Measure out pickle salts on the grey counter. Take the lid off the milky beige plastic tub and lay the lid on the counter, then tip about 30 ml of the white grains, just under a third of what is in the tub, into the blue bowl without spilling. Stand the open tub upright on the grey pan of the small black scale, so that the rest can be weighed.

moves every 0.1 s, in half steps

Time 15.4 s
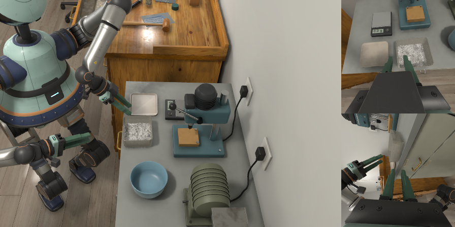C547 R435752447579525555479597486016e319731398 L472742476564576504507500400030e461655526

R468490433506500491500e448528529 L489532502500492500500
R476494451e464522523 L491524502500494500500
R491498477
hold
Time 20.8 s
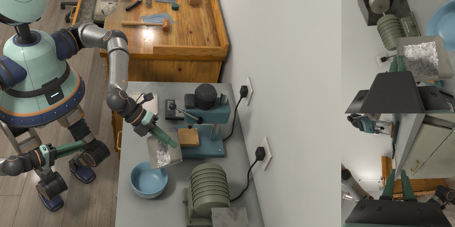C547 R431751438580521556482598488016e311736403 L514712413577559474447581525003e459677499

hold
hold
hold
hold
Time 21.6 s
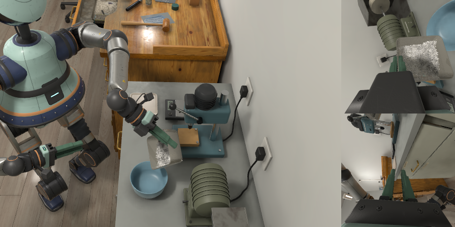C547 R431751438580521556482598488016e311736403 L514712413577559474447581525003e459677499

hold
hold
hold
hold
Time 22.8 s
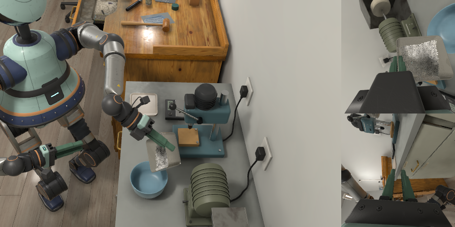C547 R431751438580521556482598488016e311736403 L513712409579555474451583528003e456679496

L493496486508500483500
L497498493506500485500e491516486
L494498492506500485500
L489500493508500483500
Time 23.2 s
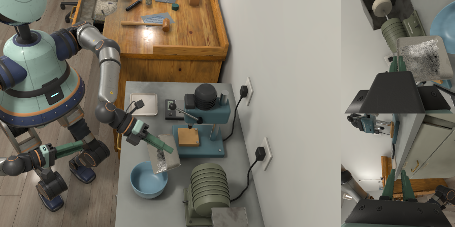C547 R431751438580521556482598488016e311736403 L511711407586546477463587533003e453682492

L485500493508500483500
L483502492508500483500e489518487
L483500492508500483500e491520488
L481502492507500485500e487518487
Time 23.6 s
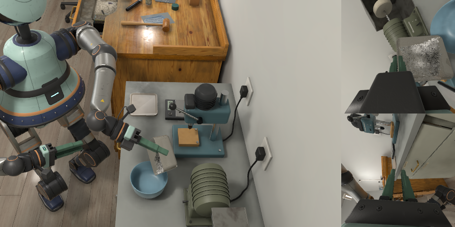C547 R431751438580521556482598488016e311735403 L508712405591536480474589538003e450685489

L481500492506500485500e484514488
L489500495504500491500e491510494
hold
hold
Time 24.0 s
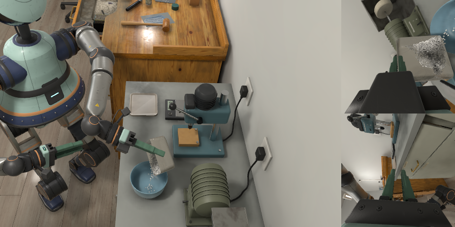C547 R431751438580521556482598488016e311736403 L506712404593531481478589540003e448688487

hold
hold
hold
hold
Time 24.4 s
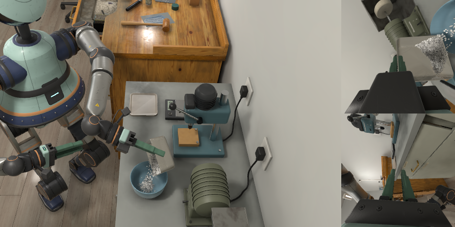C547 R431751438580521556483598488016e311736403 L506712404593531481478589540003e448688487

hold
hold
hold
hold
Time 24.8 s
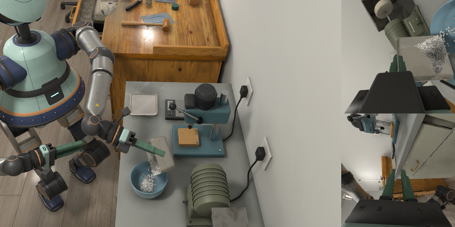C547 R431751438580521556483598488016e311736403 L506712404593531481478589540003e448688487

hold
hold
hold
hold
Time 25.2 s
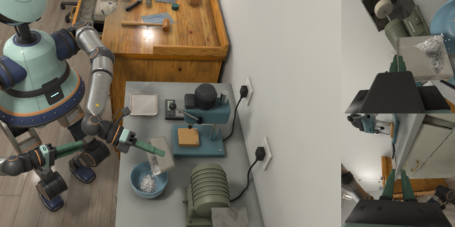C547 R431751438580521556482598488016e311736403 L506712404593531481478589540003e448688487

hold
hold
hold
hold
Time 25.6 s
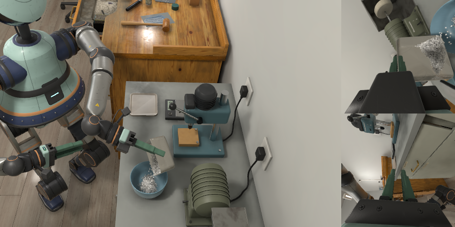C547 R431751438580521556482598488016e311736403 L506712404593531481478589540003e448688487

hold
hold
hold
hold
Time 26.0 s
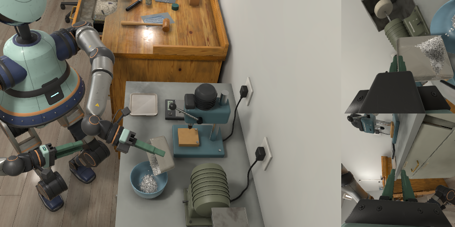C547 R431751438580521556482598488016e311736403 L506712404593531481478589540003e448688487

hold
hold
hold
hold
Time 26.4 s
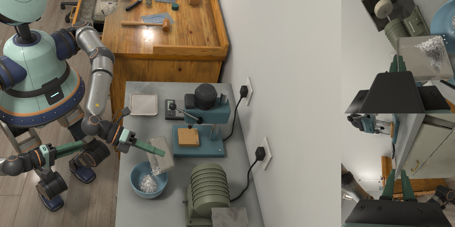C547 R431751438580521556483598488016e311736403 L506712404593531481478589540003e448688487

hold
hold
hold
hold
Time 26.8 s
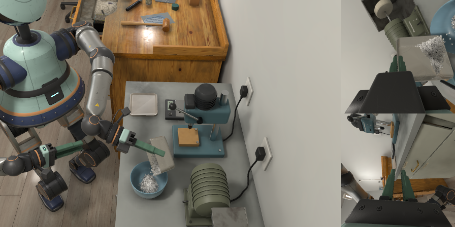C547 R431751438580521556483598488016e311736403 L506712404593531481478589540003e448688487

hold
hold
hold
hold
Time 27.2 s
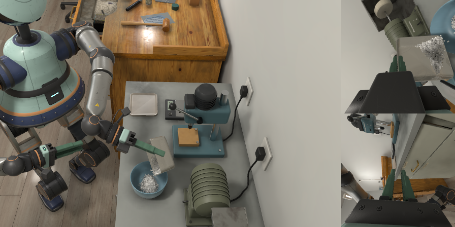C547 R431751438580521556482598488016e311736403 L506712404593531481478589540003e448688487

hold
hold
hold
hold
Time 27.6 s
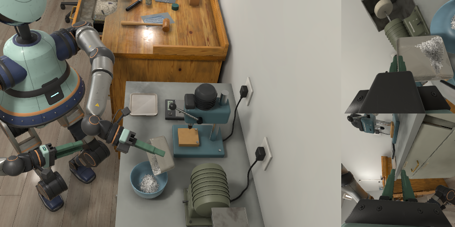C547 R431751438580521556483598488016e311736403 L506712404593531481478589540003e448688487

hold
hold
hold
hold
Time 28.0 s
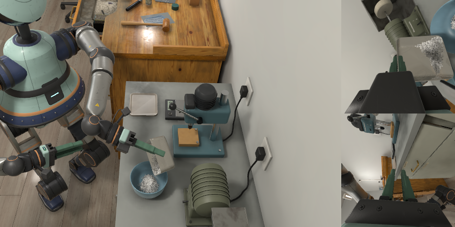C547 R431751438580521556482598488016e311736403 L506712404593531481478589540003e448688487

L518500510492500519500
L534498520483500537500e552484534
L533498526480498545500e555482539
L518502529478492542500
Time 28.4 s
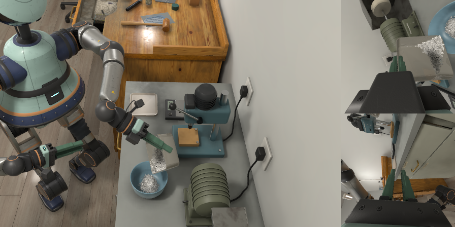C547 R431751438580521556482598488016e311736403 L511712409582552476455585529003e456685493

L495502538479480536500
L477504548483470529500
L465506554484462525500
L462508557484458523500
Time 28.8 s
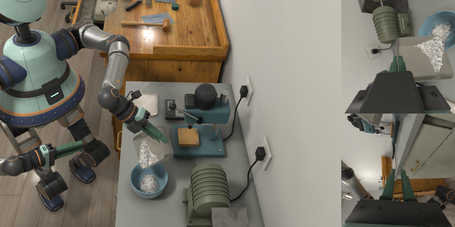C547 R431751438580521556483598488016e311736403 L506713419574566486434575504003e461681498

L461508561483458521500e512480521
L465510564480458518500e519474535
L466516570478458517500
L467520572478458517500
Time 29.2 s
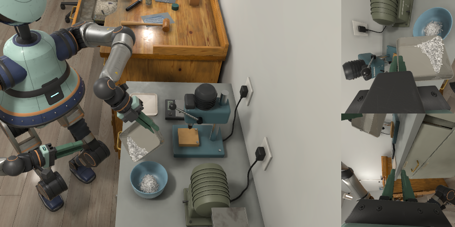C547 R431751438580521556483598488016e311736403 L498716433567574496428563471003e466677505

L469520571476460517500
L469518571474460517500
L470522569472460514500e537498556
L472528568471462510500e535502555
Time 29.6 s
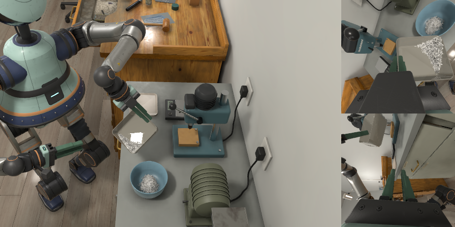C547 R431751438580521556483598488016e311736403 L492720448560580498435546439003e474676517

L475534564470462507500e534508557
L477538565468462507500
L479538565468462505500
L481536567468464505500
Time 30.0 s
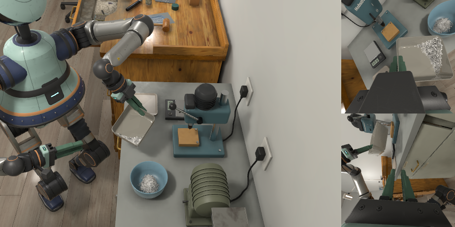C547 R431751438580521556483598488016e311736403 L487728463558581494455526415003e482679529

L490534578469464503500
L504532591471464500500
L521530605476468499500e520524603
L532526612480472498500e512526618
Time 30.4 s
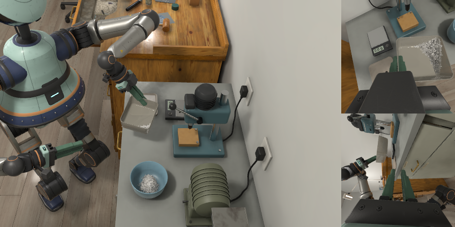C547 R431751438580521556482598488016e311736403 L489735484560579491477507403003e487684548

L539522616481472496500
L547520609483474494500
L567518593488478497500
L589514576494482499500
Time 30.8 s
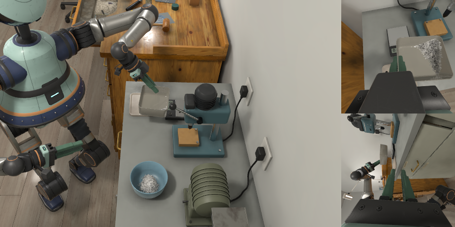C547 R431751438580521556483598488016e311736403 L499739503563577493493496400003e486694575

R500500500 L607510559497486497500
L613508546498490498500
L609508533500492498500
L600512521
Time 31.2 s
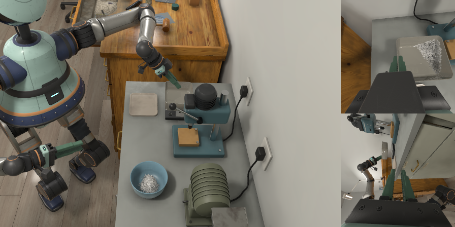C547 R431751438580521556482598488016e311736403 L525742515564577498502495400003e481701587

L575520511500498500500
L548528505
L527530498
L513524497
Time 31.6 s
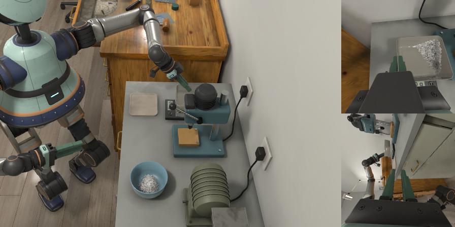C547 R431751438580521556482598488016e311736403 L535747516564577498503495400003e481703587

hold
L500504500
hold
hold
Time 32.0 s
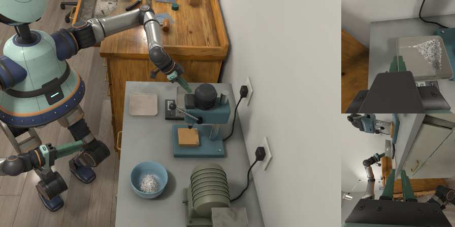C547 R431751438580521556483598488016e311736403 L535749516564577498503495400003e481703587

hold
hold
L500504498
L500508498
L500508500
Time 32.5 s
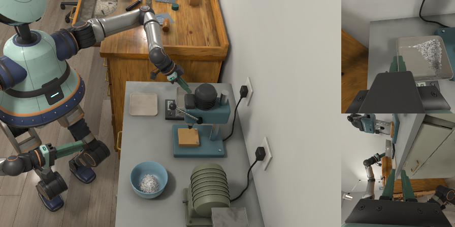C547 R431751438580521556482598488016e311736403 L535750516564577498503495400003e482703587

L500508500
L500508500
L500508500
L500508500
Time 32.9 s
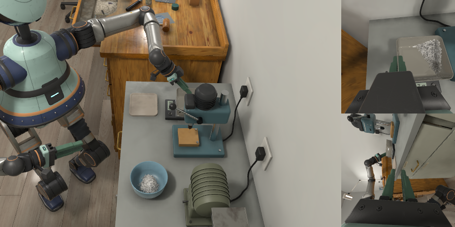C547 R431751438580521556483598488016e311736403 L535751516564576498503495400003e482704587

L500510502
L500500500500500500500
hold
hold
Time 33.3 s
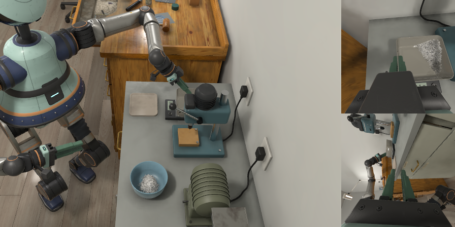C547 R431751438580521556482598488016e311736403 L535752516564576497503494400003e481704587

hold
hold
hold
L500500500500500500522
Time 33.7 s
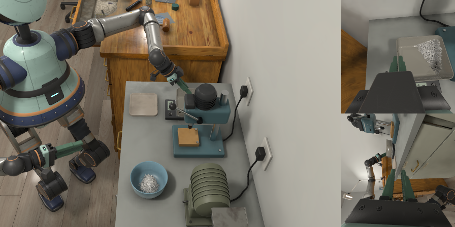C547 R431751438580521556483598488016e311736403 L535752516565576498503494400003e482704587

L500500502
hold
hold
hold
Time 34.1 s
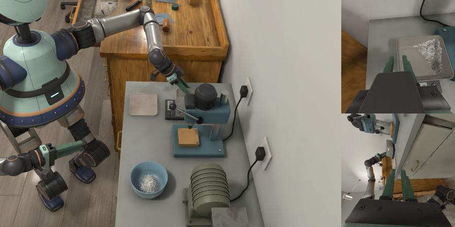C547 R431751438580521556483598488016e311736403 L535752516565576498503494400025e481704587

L492490500
L480476499
L465460500
L455448500
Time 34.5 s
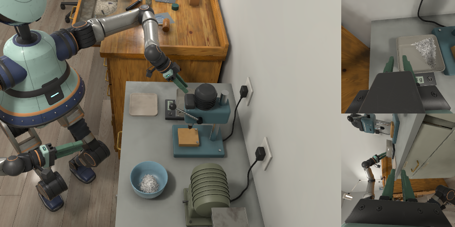C547 R431751438580521556483598488016e311736403 L531747516565576497503494400025e481703588

L441438497
L428436490
L424440485502500500500
L420442482
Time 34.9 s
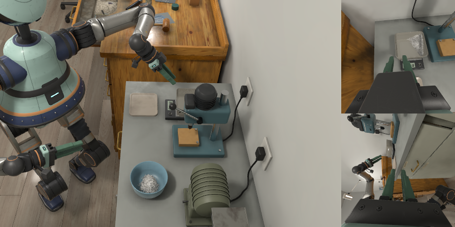C547 R431751438580521556483598488016e311736403 L514732514565576498502495400025e482699586

L428450484
L442460487e507464471
L463476492
L484490496
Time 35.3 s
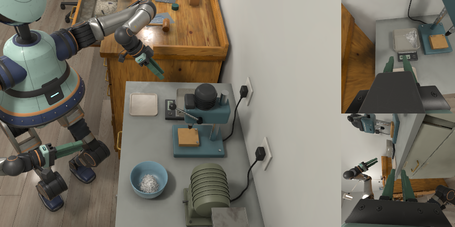C547 R431751438580521556483598488016e311736403 L503724511565576498503495400025e483693580

hold
hold
L494504474500504502506
L486506445498508502500
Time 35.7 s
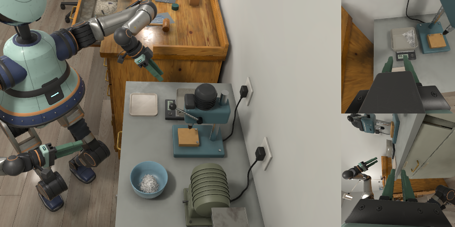C547 R431751438580521556482598488016e311736403 L502725508564577496501495400031e484692578

L479508419498512500500
L477510404498514500500
L473512393498516502500
L470512389496518501500e506482409
